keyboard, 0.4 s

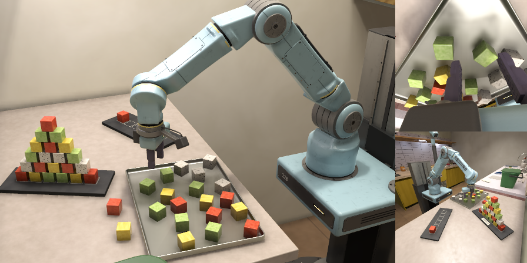R -117 588 991, -1 100 0, 31 0 95, 47. Base. Camera 1543, 0 45 89, 100 0 0

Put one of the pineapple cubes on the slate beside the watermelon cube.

> d30 f7 s74 q6
